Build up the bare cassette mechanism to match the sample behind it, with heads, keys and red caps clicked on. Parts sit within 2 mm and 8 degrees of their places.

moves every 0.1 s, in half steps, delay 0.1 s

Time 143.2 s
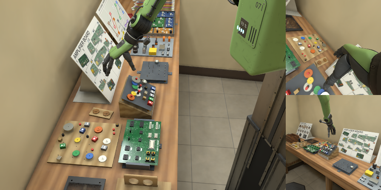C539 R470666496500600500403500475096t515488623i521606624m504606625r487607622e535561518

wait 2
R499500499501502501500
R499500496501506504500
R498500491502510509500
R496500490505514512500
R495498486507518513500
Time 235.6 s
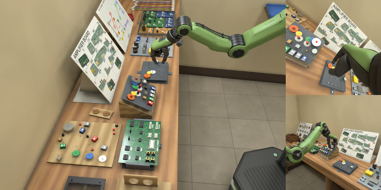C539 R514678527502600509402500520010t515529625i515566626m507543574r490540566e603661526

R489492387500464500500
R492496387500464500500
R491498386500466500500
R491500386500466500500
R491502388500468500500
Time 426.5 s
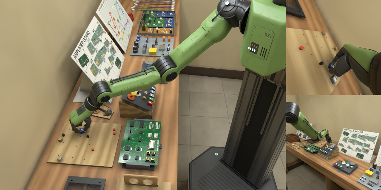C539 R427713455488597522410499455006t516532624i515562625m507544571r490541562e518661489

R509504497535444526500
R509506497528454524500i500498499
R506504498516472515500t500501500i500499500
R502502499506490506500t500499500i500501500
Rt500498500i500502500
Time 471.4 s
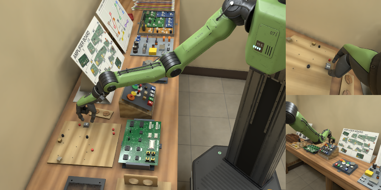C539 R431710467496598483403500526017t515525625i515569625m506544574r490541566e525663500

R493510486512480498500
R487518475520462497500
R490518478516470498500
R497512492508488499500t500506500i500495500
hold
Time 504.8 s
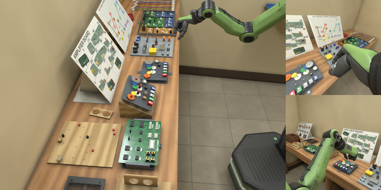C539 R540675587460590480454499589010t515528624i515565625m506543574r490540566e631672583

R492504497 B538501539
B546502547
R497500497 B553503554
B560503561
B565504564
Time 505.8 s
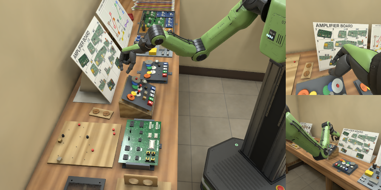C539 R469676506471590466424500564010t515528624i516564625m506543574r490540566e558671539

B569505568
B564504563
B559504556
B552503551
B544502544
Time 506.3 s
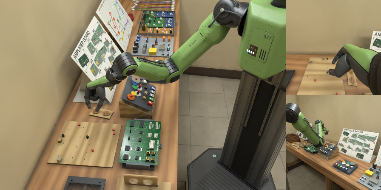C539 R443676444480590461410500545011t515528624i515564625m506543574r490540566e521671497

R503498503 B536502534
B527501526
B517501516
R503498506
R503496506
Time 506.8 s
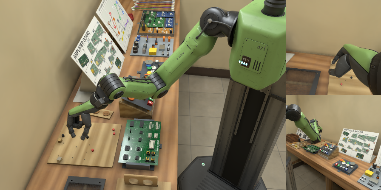C539 R435676412485590459406500534011t515528624i515564625m506543574r490540566e507671474

hold
hold
hold
hold
hold
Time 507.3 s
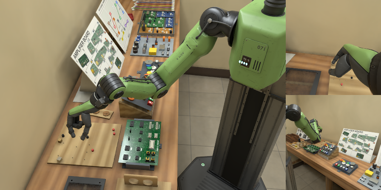C539 R436676413485590459406500534011t515528624i515564625m506543574r490540566e507671474

hold
hold
hold
R481496509500506500500
R460494519500512500500
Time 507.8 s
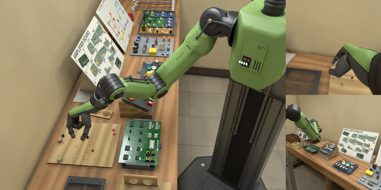C539 R436676412485590459406500534011t515528624i515564625m506543574r490540566e506671474

R440504528500516500500
R429524534500516500500
R429554534500514500500
R438582530
R455602524
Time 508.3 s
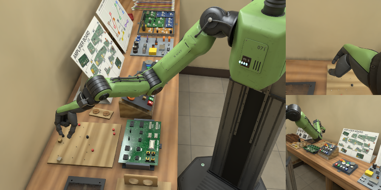C539 R421680419480590461410500545011t515528624i515564625m506543574r490540566e502667475

R469604519500496500500
R480594513500494500500
R487578508500494500500
R493558505500496500500
R497540505500496500500
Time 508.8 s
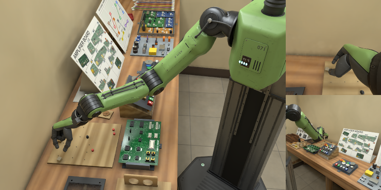C539 R413706423482590460409500542011t515528624i515564625m506543574r490540566e504669476

R498520502
hold
hold
hold
R491508483500494500500
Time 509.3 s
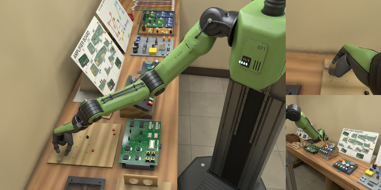C539 R413710423482590460409500541011t515528624i515564625m506543574r490540566e505670476

R483518468500490500500
R485518472500492500500
R494512489t500504500i500497500
Ri500496500
Rt500504500i500496500
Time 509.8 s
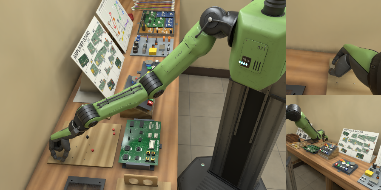C539 R410713419484590459407500537007t515531624i515562625m506543574r490540566e503668471

R500500500i500498500
Rt500502500i500498500m500500499r500500499
Ri500498499m500500498r500500498
Rt500502499i500497499m500500497
Rt500502499r500500498
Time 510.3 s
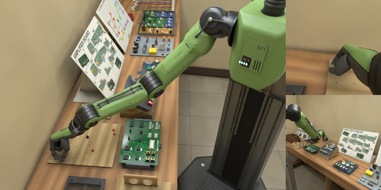C539 R410713419484590459407500537004t515533624i516560625m506543572r490540564e503668471

R500498500t500503499
R500492500i500499500m500500499
R502488502
R515490506500502500500
R526496512
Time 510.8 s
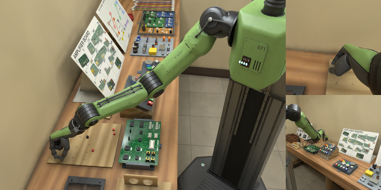C539 R411711419484590460407500537003t515533624i516560625m506544571r490540563e504668472

R529498514500502500500
R524500510
R515506504
R506512501
R502512498
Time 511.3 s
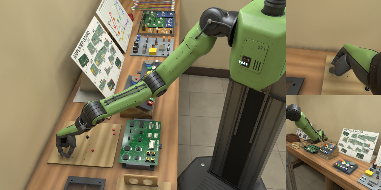C539 R416712422484590460408500538003t515533624i516560625m506544571r490540563e507671477

R500508498502498500500
R497502496513490496500
R497498494525482492500
R497498492535472490500
R497500492541462489500
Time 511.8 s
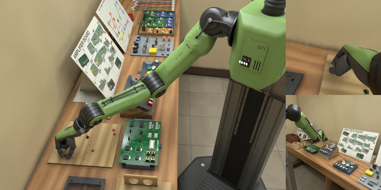C539 R416713421492596472404500527003t515533624i516560625m506544571r490540563e504669472

R497500494541456491500
R499500494538454496500
R501502494530458499500
R501502496525464502500t500501500
R500502498514478502500i500499500
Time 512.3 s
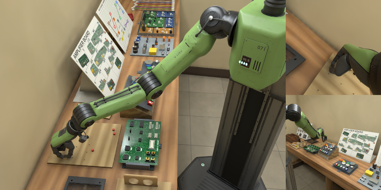C539 R416713421500600499400500493003t515534624i516560625m506544571r490540563e501665466

Rt500499500i500501500
Rt500498500i500502500
R500500500500500500500t500497500i500504500
hold
Rt500498500i499503500m500500501r500500501
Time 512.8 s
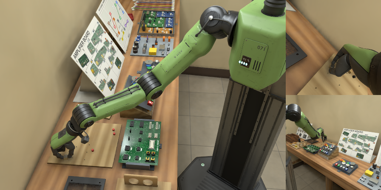C539 R416714421499600504401500486008t515530624i516563625m506544571r490540563e501665465

Ri499502500m500500502r500500502
Rt500499500
R500498500t500499500i500501500m500500502r500500502
R500496500500502500500
R500488500496508499500
R500480502492516499500t500503500i500497500m500500501
R502480510488522500500t501502500m500500499r500500499
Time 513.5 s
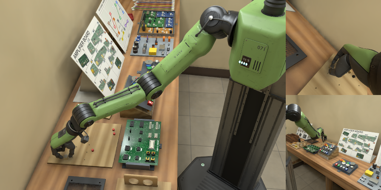C539 R416713421500600503401500488010t515529624i515565625m506543574r490540566e501664465

R505486517488526500500t500502500m500500501r500500501
R504492513492518499500t500502500i500497499m500500499r500500499
Rt500502500m500500499r500500499
Rt501500500m500500501r499500500
Rt500501500i500499500m500500499r500500499
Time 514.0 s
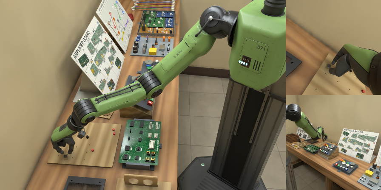C539 R416709423500600495400500504005t515532624i516561625m506543573r490540565e501665468

R500500498t500502500i500497500r500500499
R497500492500496500500t500506498i501493498m500500497r500500497
R493502485500494500500t500499501i500502501m500500502r500500502
R494506487t500497501m500500502
R497510494500498500500
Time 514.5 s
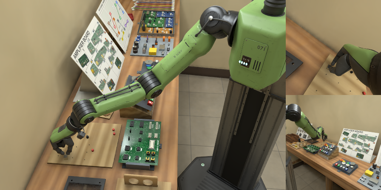C539 R415710421500600495400500501001t515534624i516558625m506543573r490540565e501664466

R500508500
R502506500
hold
hold
Rt500506500i500495500
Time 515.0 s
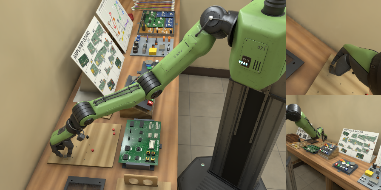C539 R415711421500600495400500501006t515532625i516561626m506543574r490540566e501665466

R500500500
Rt500506500i501494500
Rt500503499i500497499
Rt500507497i501493497m500500499r500500499
Rt501508497i501492497m500500497r500500497
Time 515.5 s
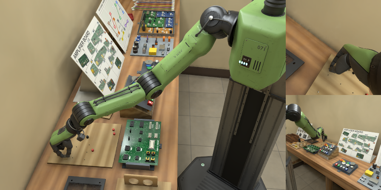C539 R415711421500600495400500501000t515536625i516558626m506543574r490540566e501665466

Rt501508498
Rt501506499i501495499m500500497r500500497
Rt500506498i501494498m500500497r500500497
Rt500507497i501493497m500500497
Rt501508497i502492497m500500497r500500497
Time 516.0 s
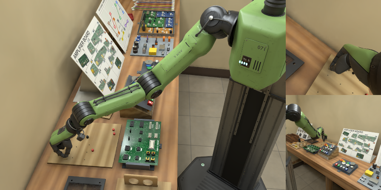C539 R415711421500600495400500501000t515541623i517553625m506544570r490540562e501664466

Rm500500497r500500497
R502506500i501492497m500500497
R502510500500498500500m500500497r500501497
hold
Rm500501498
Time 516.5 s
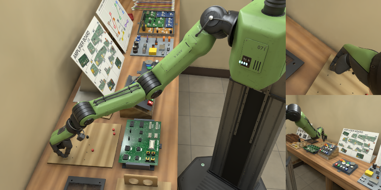C539 R415711421500600495400500500000t515541623i517553624m506544565r490541558e501665466

R500506502m500501498r500501499
R500502502
R500498500500502498500
R500494500
R500488500500502500500
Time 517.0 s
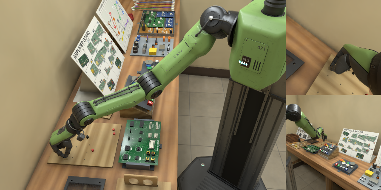C539 R415711421500600495400500501000t515541623i517553624m507545563r490542556e501664466

R500484500
R500484500
R500486500
R500490500500502500500
hold
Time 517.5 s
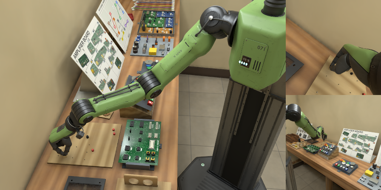C539 R415708421500600495400500502000t515541623i517553624m507545563r490542556e500664466

hold
hold
R502480500
R504458497500502500500
R506434497500504500500
R507418495500506500500
